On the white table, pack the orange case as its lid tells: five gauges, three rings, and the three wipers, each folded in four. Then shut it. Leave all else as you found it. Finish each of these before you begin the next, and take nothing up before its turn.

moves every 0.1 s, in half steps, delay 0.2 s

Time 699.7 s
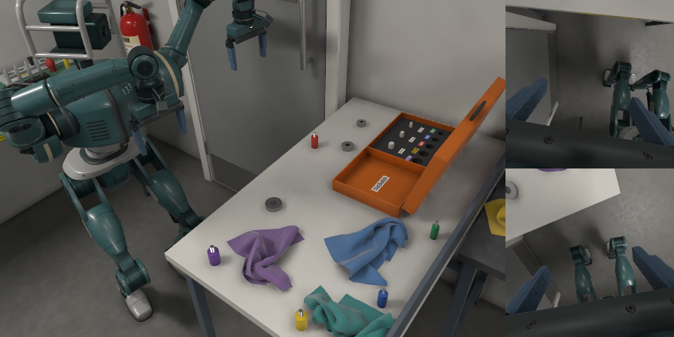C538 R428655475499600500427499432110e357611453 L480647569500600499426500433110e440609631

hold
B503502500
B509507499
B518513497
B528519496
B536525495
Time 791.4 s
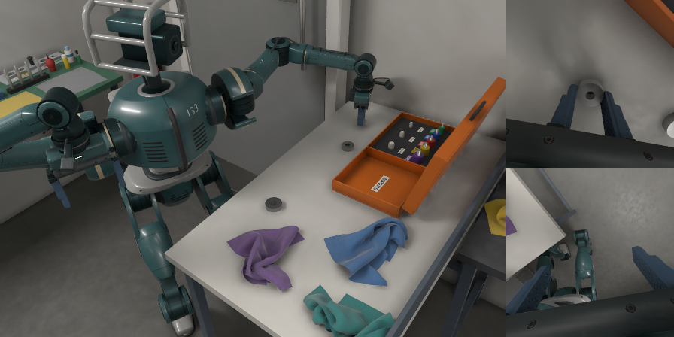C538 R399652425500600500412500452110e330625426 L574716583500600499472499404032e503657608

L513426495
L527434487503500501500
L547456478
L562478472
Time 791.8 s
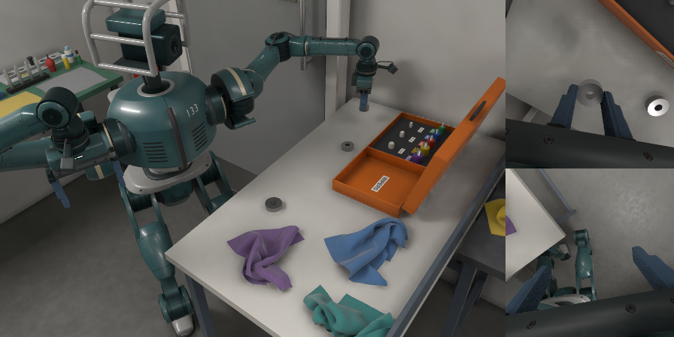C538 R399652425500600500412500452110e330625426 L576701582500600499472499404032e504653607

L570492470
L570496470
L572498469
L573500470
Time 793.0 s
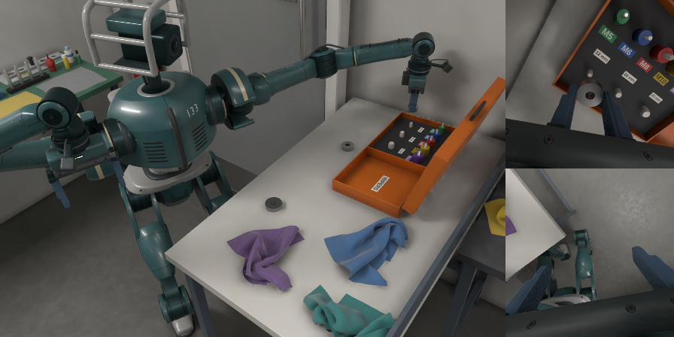C538 R399652425500600500412500452110e330625426 L612696566499600501472500404032e539655576

L503524501
L503538501499502498500
L503542501
L501534502
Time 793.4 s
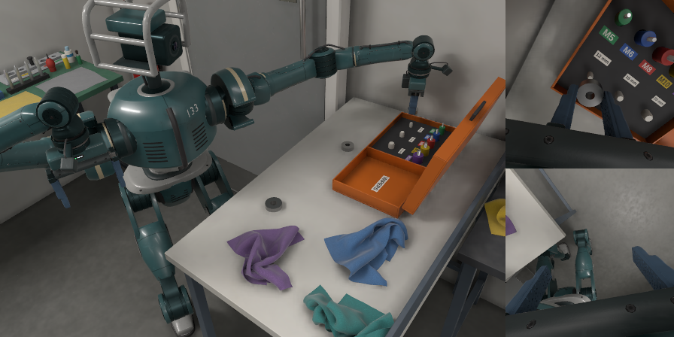C538 R399652425500600500412500452110e330625426 L612700566500600500472500404032e539655577

L500524500
L500510500
L500502500
hold
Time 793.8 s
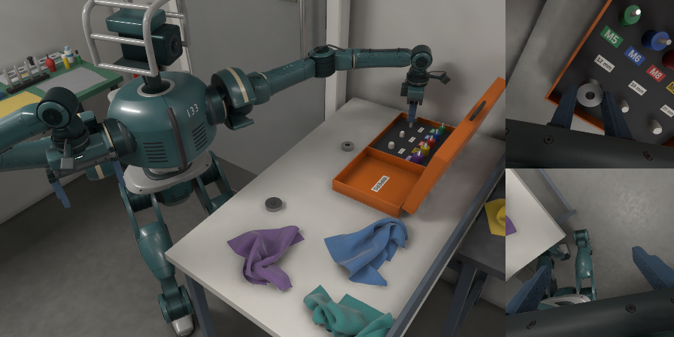C538 R399652425500600500412500452110e330625426 L612707566500600500472500404032e538655578

hold
L500502500
L499504498
L499508498
L500510500
L500510500
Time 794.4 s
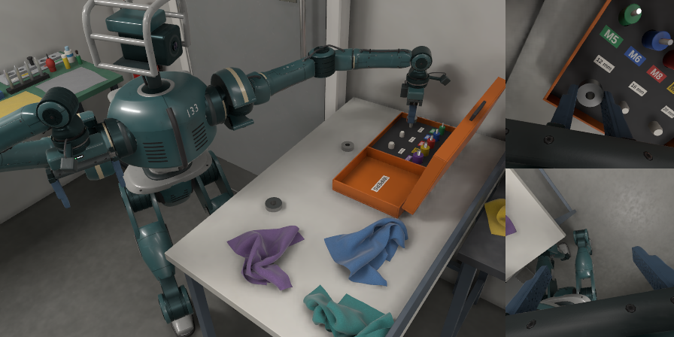C538 R399652425500600500412500452110e330625426 L612708566500600500472500404032e538655578

L500510500
L500510500
L500510500
L499512498499500503500
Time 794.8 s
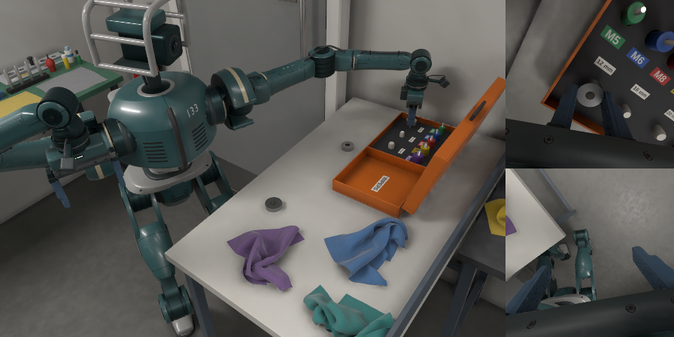C538 R399652425500600500412500452110e330625426 L612710566501600500472500404032e538655578

L499512498
L499512498
L499510498
L499508498
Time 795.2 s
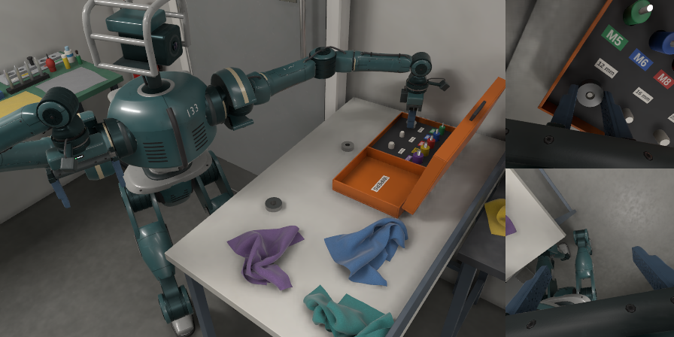C538 R399652425500600500412500452110e330625426 L612713566500600500472500404032e538656577

L499508498
L499508498500500500500
L500500500
hold
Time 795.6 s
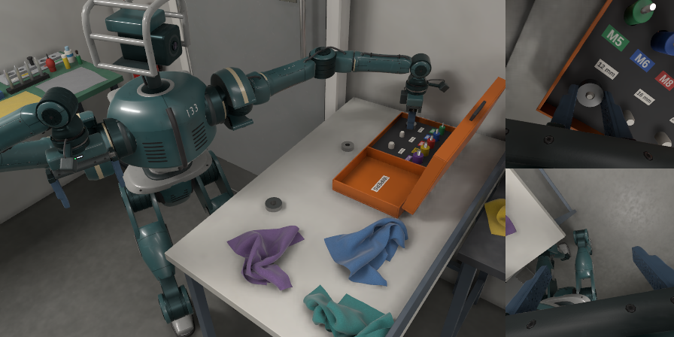C538 R399652425500600500412500452110e330625426 L613714566500600500472500404032e538656577

hold
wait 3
L499500498500500500511
hold
hold
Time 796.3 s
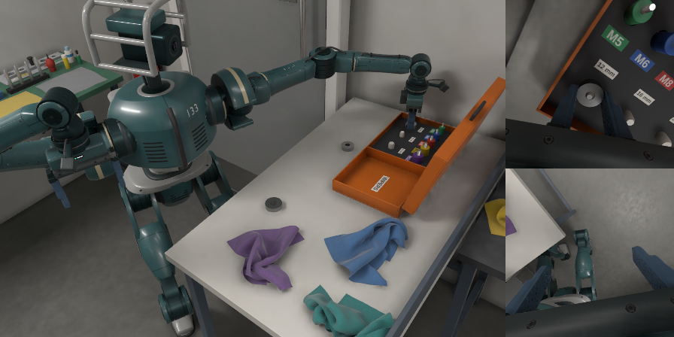C538 R399652425500600500412500452110e330625426 L613714566500600500472500404032e538656577

hold
hold
hold
L500480500
L500456500
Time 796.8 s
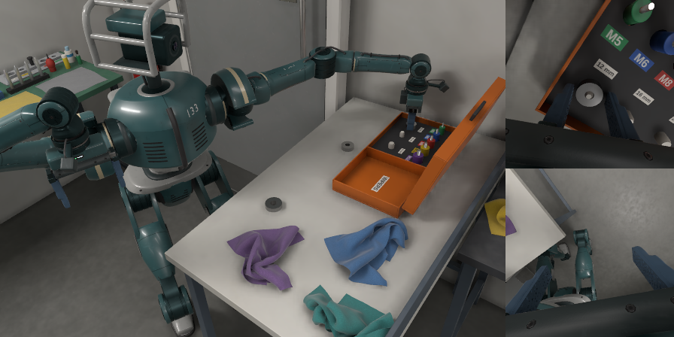C538 R399652425500600500412500452110e330625426 L612714566500600500472500404043e538656578

L495436498
L486430496
L465444490
L442466482
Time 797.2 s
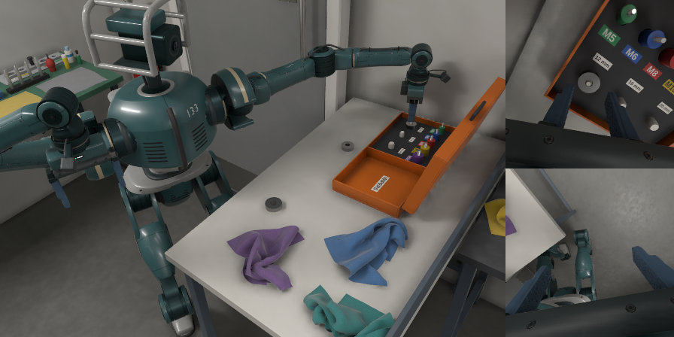C538 R399652425500600500412500452110e330625426 L611701566500600500472500404043e537655579

L425486478
L422500475
L419506475
L417506476
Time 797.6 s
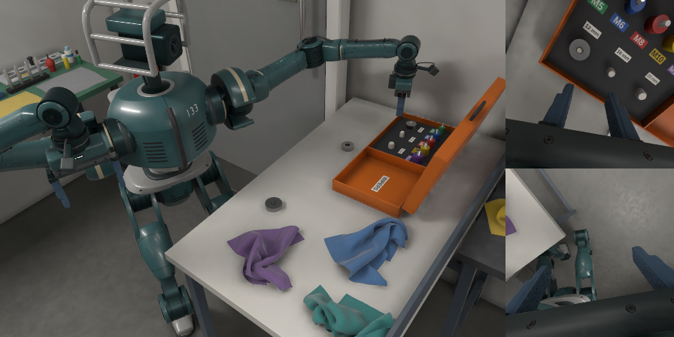C538 R399652425500600500412500452110e330625426 L597697561501600500472501404043e527650590

L420506476e458496535
L419506475e459500533
L421506474e461500529
L421506474
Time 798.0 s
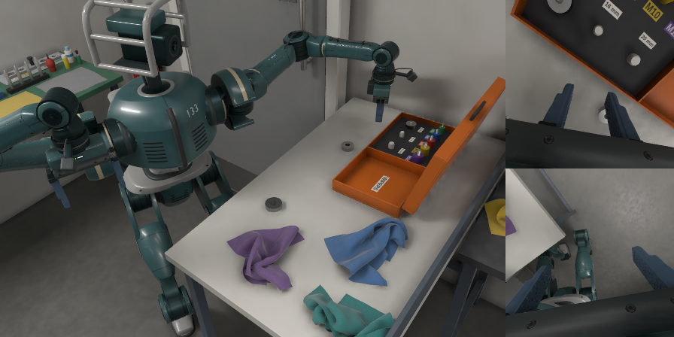C538 R399652425500600500412500452110e330625426 L581698557501600500472501404043e520649597

L422506475
L423504477
L440504483
L461502488
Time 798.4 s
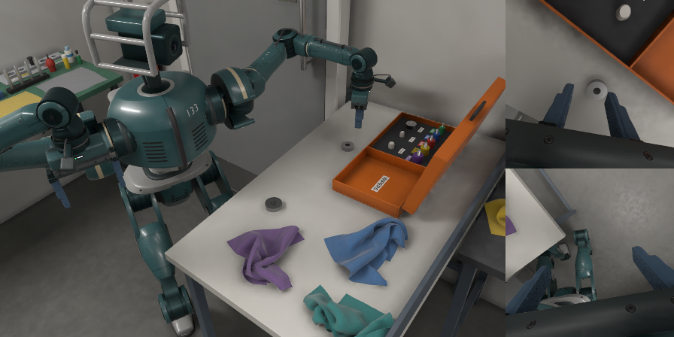C538 R399652425500600500412500452110e330625426 L562699551501600500472501404043e509647604

L482502492
hold
hold
hold
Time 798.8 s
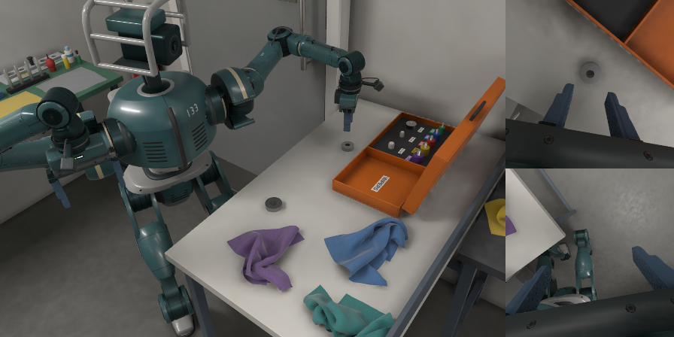C538 R399652425500600500412500452110e330625426 L557699549500600500472500404043e507647605

L500512500500500500515
L500524500
L501536502e499512503
L501544502e503510498
L502546499
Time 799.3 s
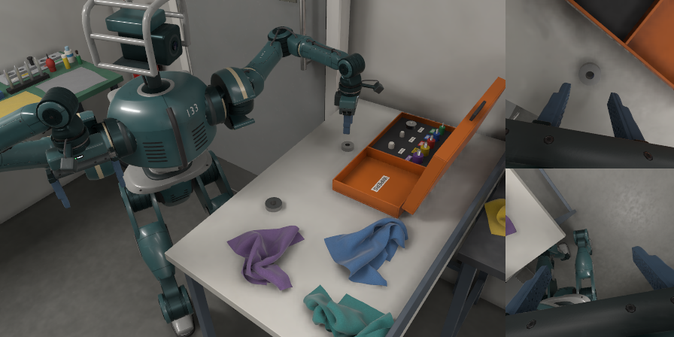C538 R399652425500600500412500452110e330625426 L557702549500600500472500404056e507647605

L500546500
L500546500498500501500
L500544500
L500534500
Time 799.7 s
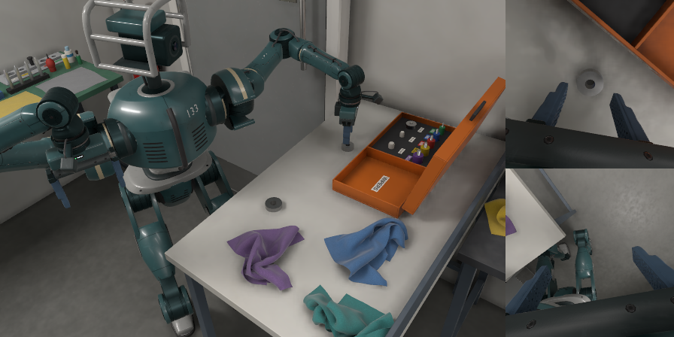C538 R399652425500600500412500452110e330625426 L557711549500600500472500404058e507648605

L500522500
L500510500
hold
hold
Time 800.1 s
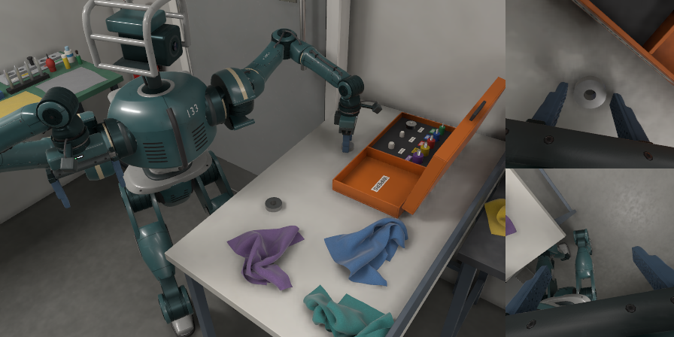C538 R399652425500600500412500452110e330625426 L557719549500600499472499404058e509649604

L500498500500500500475
hold
L500500500
hold
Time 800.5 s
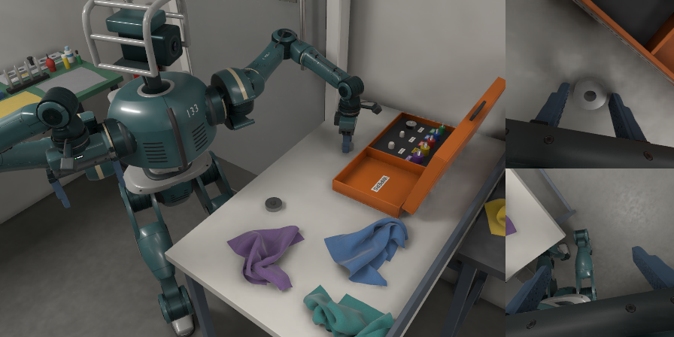C538 R399652425500600500412500452110e330625426 L557719549500600499472499404050e509649604

hold
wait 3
L500478500
L500454500e493502504
L500434500e493502504
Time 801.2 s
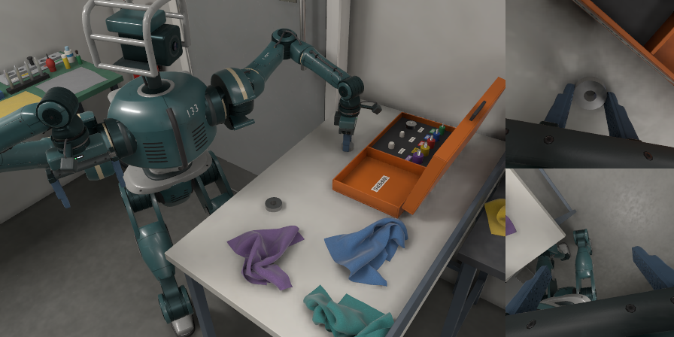C538 R399652425500600500412500452110e330625426 L557719549500600499472499404041e509649604

L504422500e497498502
L519420501
L538430502
L560456505502500499500
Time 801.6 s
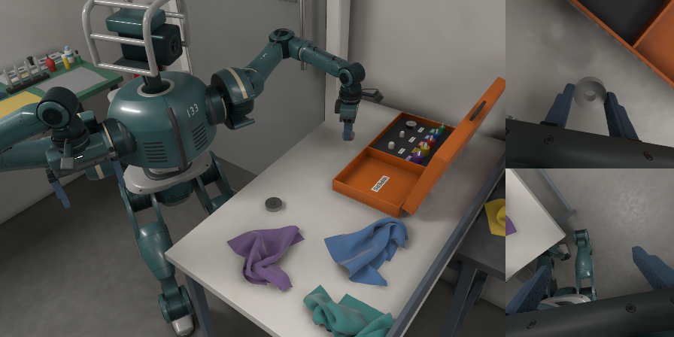C538 R399652425500600500412500452110e330625426 L557706549500600499472499404041e507649605

L577482507
L586494506
L587498508
L587500508
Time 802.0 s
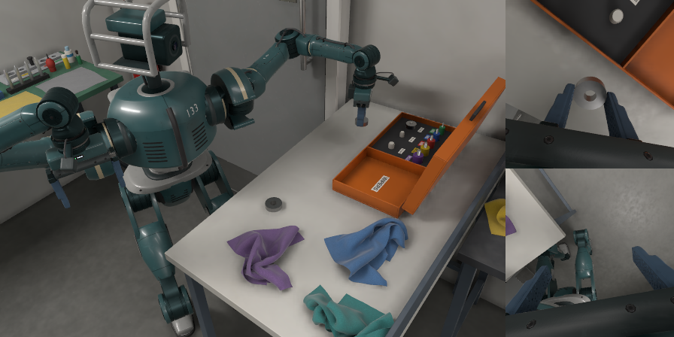C538 R399652425500600500412500452110e330625426 L569696550500600500472500404041e514648601

L587500508
L586498506
L585498507
L565500505
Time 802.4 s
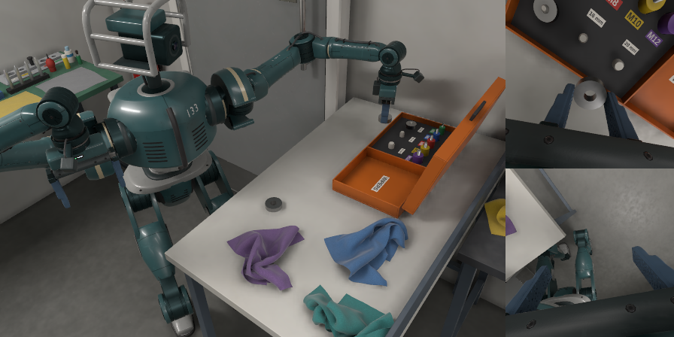C538 R399652425500600500412500452110e330625426 L591695552499600500472499404041e529650589

L543502503
L522500502
hold
hold
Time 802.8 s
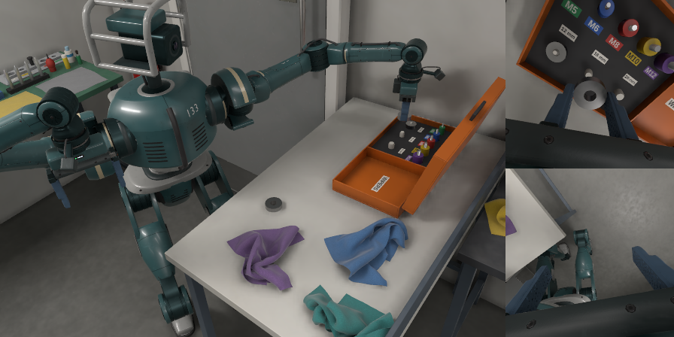C538 R399652425500600500412500452110e330625426 L602695553499600500472499404041e534652582

L498508501
L497518502
L495526503
L495532503502500499500
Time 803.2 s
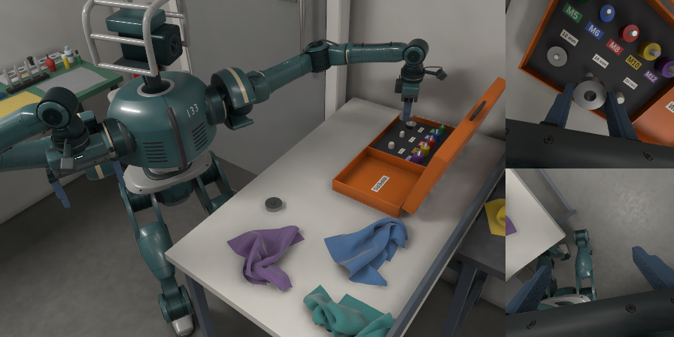C538 R399652425500600500412500452110e330625426 L603696553500600500472500404041e535652582

L497536502
L497534502
L496526500
L498516501
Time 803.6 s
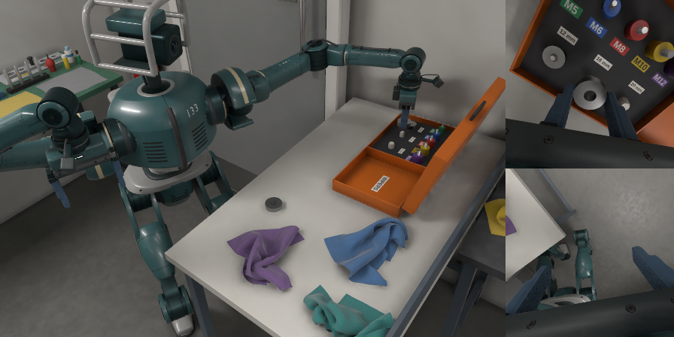C538 R399652425500600500412500452110e330625426 L602703553500600501472501404041e533652584

L500508500
hold
hold
hold
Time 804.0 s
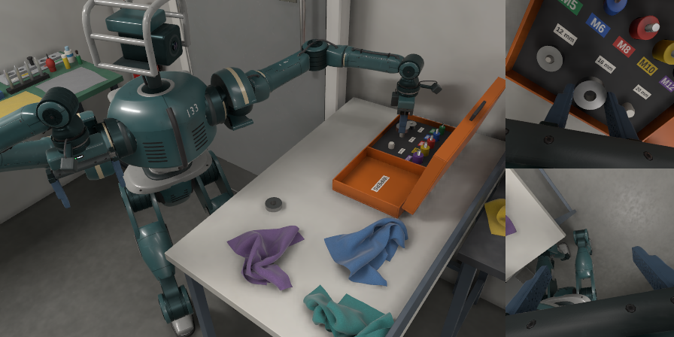C538 R399652425500600500412500452110e330625426 L602707553500600501472501404041e533652584

L500500500
L500506500498500501500
L500510500
L500510500
L500510500
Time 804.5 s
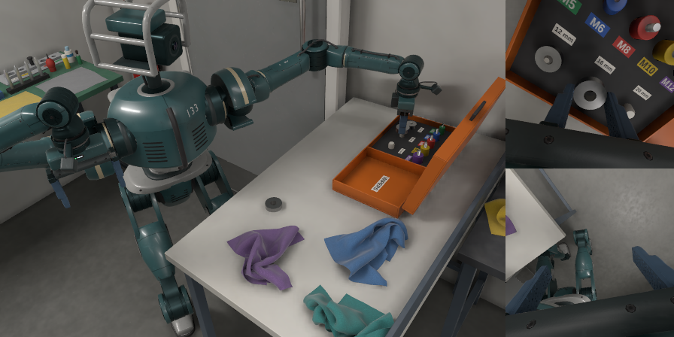C538 R399652425500600500412500452110e330625426 L602708553500600500472500404041e533652584

L500510500
L500510500
L500510500
L500510500
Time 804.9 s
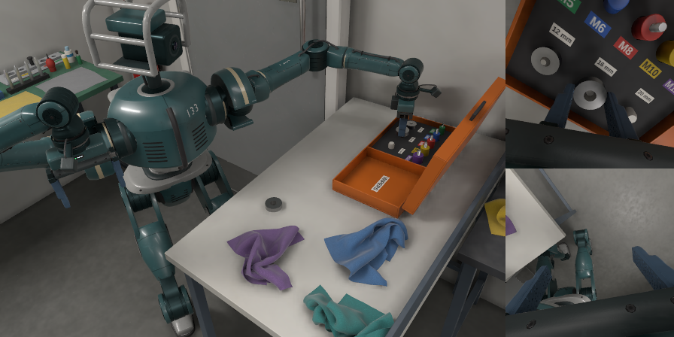C538 R399652425500600500412500452110e330625426 L602711553500600500472500404041e533652584

L500510500
L500510500
L500510500
L500508500
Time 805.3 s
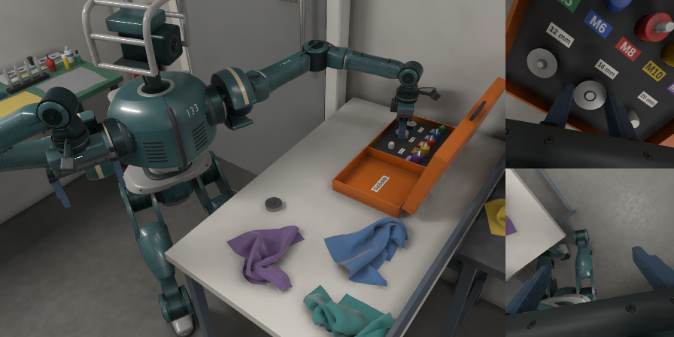C538 R399652425500600500412500452110e330625426 L602713553500600500472500404041e533652584

L500510500
L500500500
hold
hold
hold
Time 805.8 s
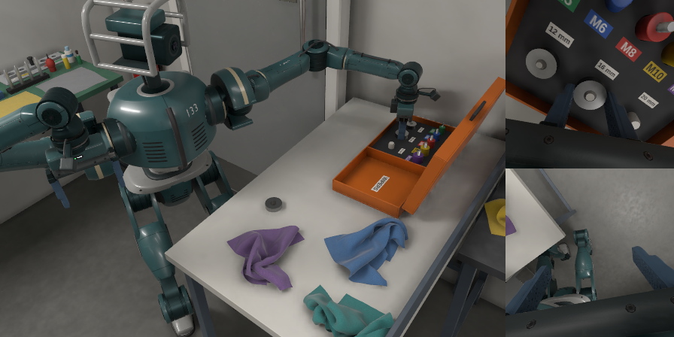C538 R399652425500600500412500452110e330625426 L602714553500600500472500404041e533652584

hold
hold
L500502500500500500511
hold
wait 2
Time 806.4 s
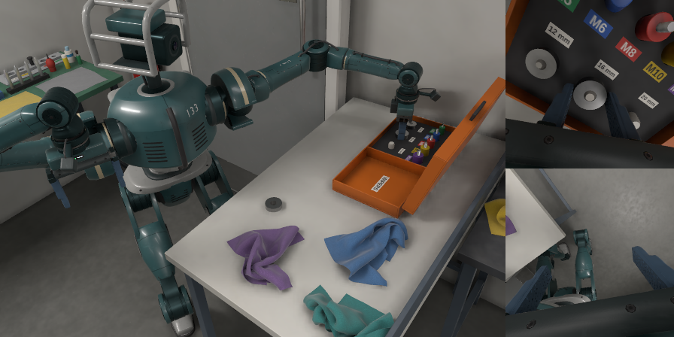C538 R399652425500600500412500452110e330625426 L602714553500600500472500404052e533652584

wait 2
L500476500500500500515
L499448498
L493428495
L484420488
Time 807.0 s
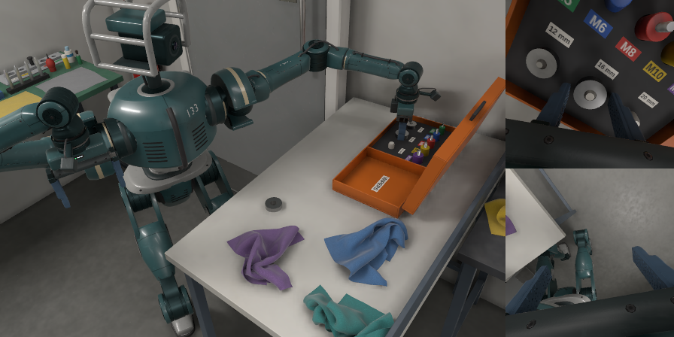C538 R399652425500600500412500452110e330625426 L602712553500600500472500404053e533652584

L462438473500506500500
L440464458500512500500
L428484449501512502500
L424494447501512502500
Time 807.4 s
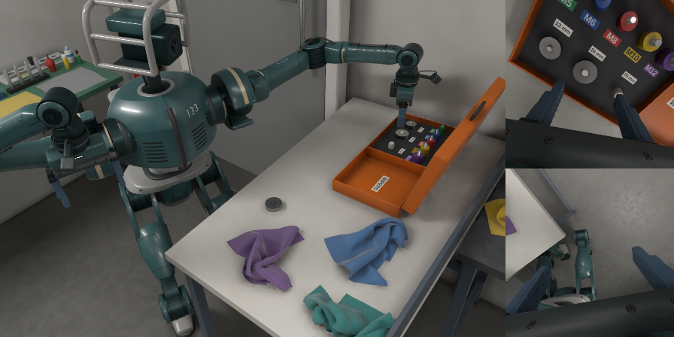C538 R399652425500600500412500452110e330625426 L598697550500600500470500405067e532650586

L422500443498512501500
L423500445498512501500e487504514
L421500446499512503500
L423500445501512502500
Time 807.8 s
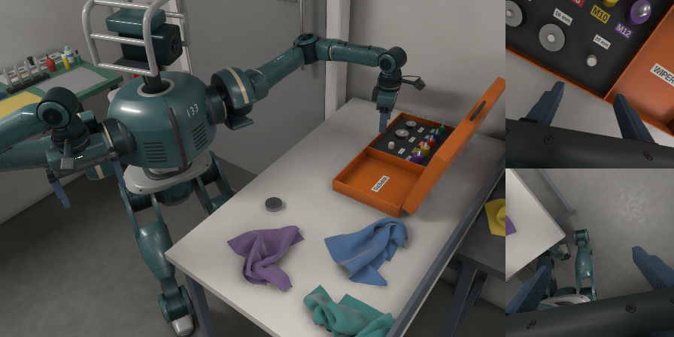C538 R399652425500600500412500452110e330625426 L581694539501600500461500408067e527648590

L424498447500512500500
L423500445498512501500
L423500445499512503500
L424500447499512503500
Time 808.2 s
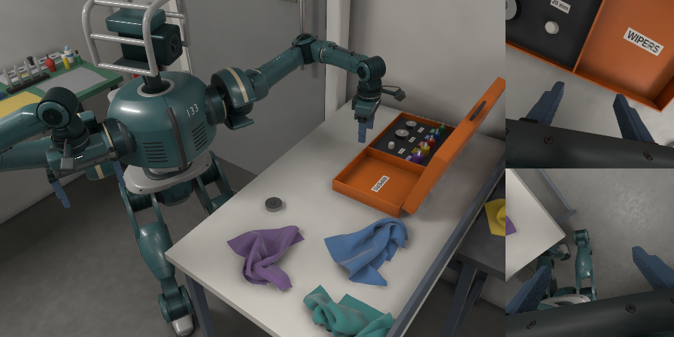C538 R399652425500600500412500452110e330625426 L565694527501600501453501412067e527649591

L422502448498514501500
L420502449500516500500
L421504450501516502500
L422508452499516503500
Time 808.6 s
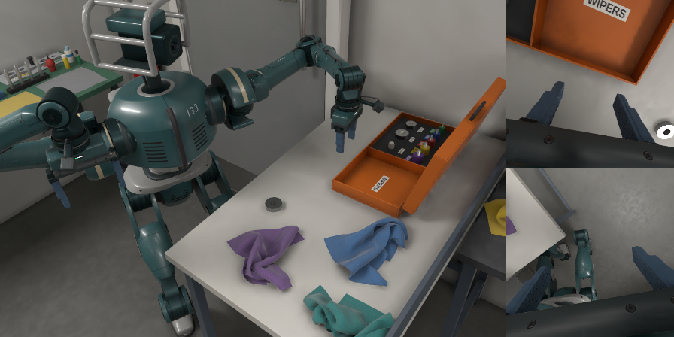C538 R399652425500600500412500452110e330625426 L547694515500600500445500417067e530650587

L421508453498518501500
L418508452500518500500
L421508453501518502500
L421508453499518503500
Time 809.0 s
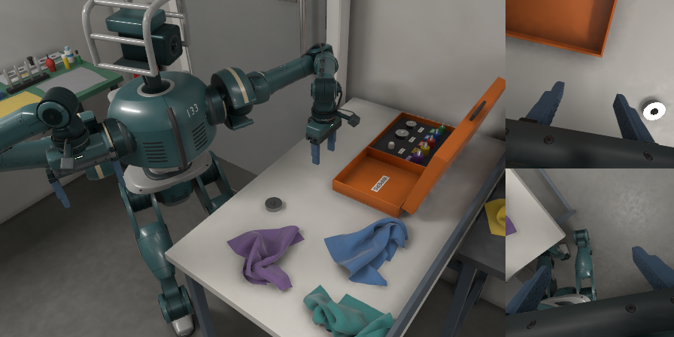C538 R399652425500600500412500452110e330625426 L530695504500600500435500424067e538654578

L421508453498518501500e534530398
L421506453500516500500e529524389
L421506453500516500500e520524381
L423508454498518501500e509520382
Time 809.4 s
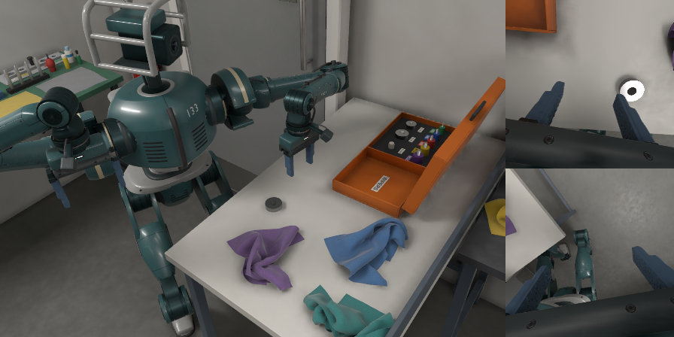C538 R399652426500600500412500452110e330625426 L512697494500600500425500434067e547661557

L441508464498514501500e500502410
L461504476500508500500e499496441
L481500490501504502500
hold
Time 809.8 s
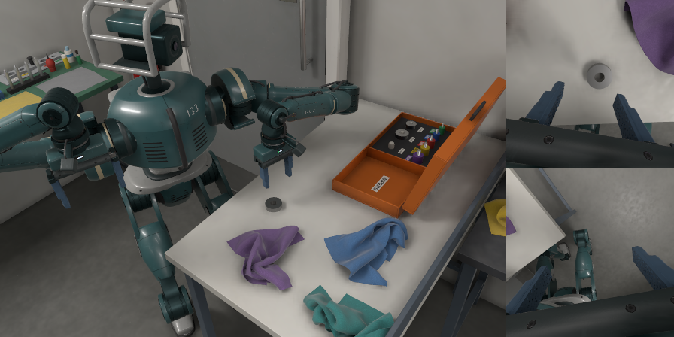C538 R399652425500600500412500452110e330625426 L496699484500600500418500443067e549665533

L500500500
hold
L500502500
L500512500
L499524498
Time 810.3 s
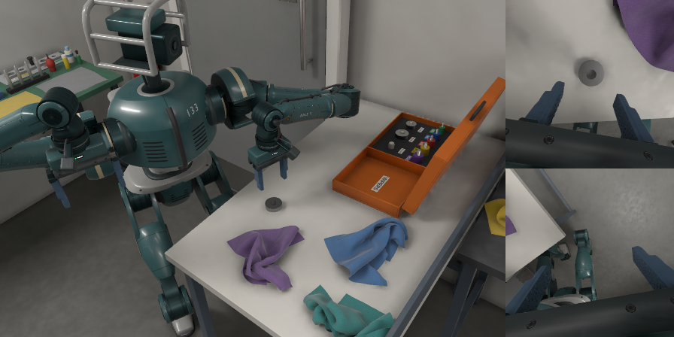C538 R399652425500600500412500452110e330625426 L494699483500600501417500445067e549664529

L499536498
L497544499
L498546501497500499500
L497546499
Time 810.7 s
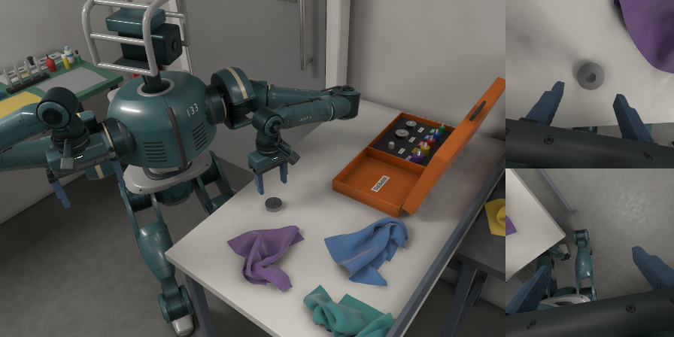C538 R399652425500600500412500452110e329625426 L494704483500600501417500445067e549667530

L497546499
L500544500
L500534500
L500522500
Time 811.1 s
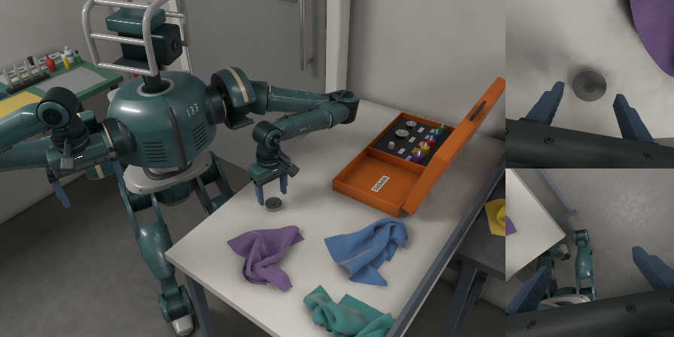C538 R399652425500600500412500452110e329625426 L493714482500600500417500445067e549671532

L500510500
hold
hold
L500500500500500500473
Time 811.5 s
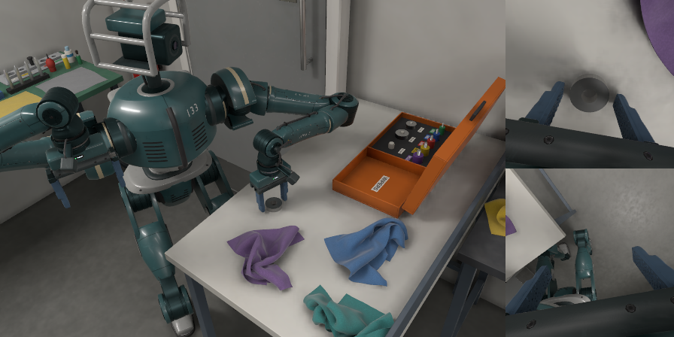C538 R399652425500600500412500452110e329625426 L493719482500600499417500445067e548673533

hold
hold
hold
hold
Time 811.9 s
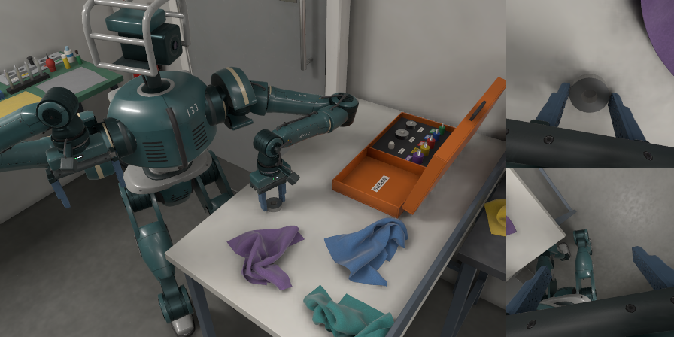C538 R399652425500600500412500452110e329625426 L493719482500600499417500445050e548673533

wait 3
L500476500
L500450500
L502428499
L505416502500498500500
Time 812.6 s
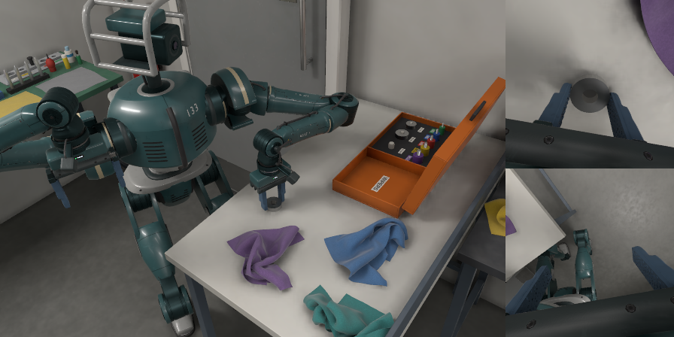C538 R399652425500600500412500452110e330625426 L493718482500600500417500445049e548673533

L523418512500494500500
L543434524500492500500
L564460535502488499500
L575484543502484499500
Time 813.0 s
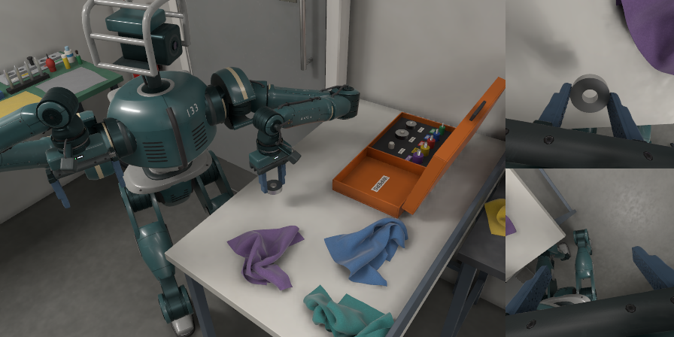C538 R399652425500600500412500452110e330625426 L496701484500600499418500443049e549666533

L580498544500482500500
L581500546500484500500
L580498544500484500500
L580498544502484499500
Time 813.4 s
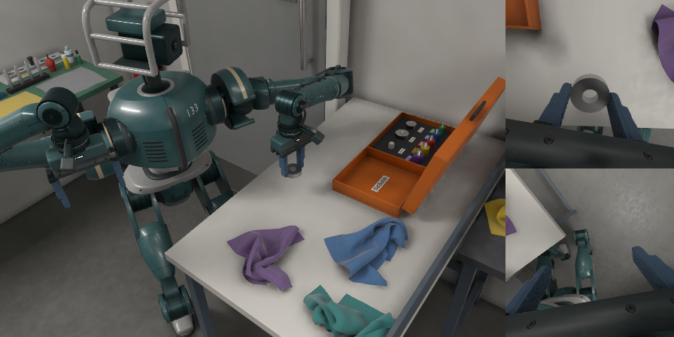C538 R399652425500600500412500452110e329625426 L511696492500600499424499434049e547660556

L581498546502484499500
L581500546500482500500e463484565
L580500544500482500500
L582498543499484498500
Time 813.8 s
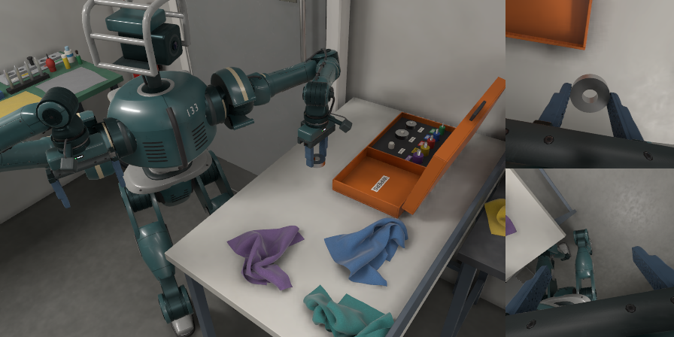C538 R399652425500600500412500452110e329625426 L529695502500600500433500426049e539655576

L580498544501484497500
L578498545502484499500
L581498546502484499500
L582498543500484500500
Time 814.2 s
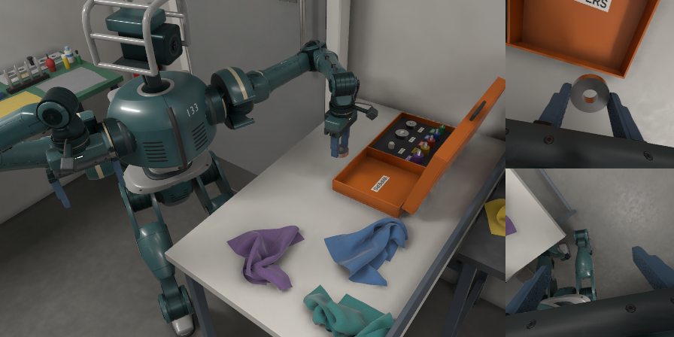C538 R399652425500600500412500452110e329625426 L547695512500600499443499418049e532652585

L579498543500482500500
L580498544502482499500
L580498544501484497500
L580498544499484498500e506508494
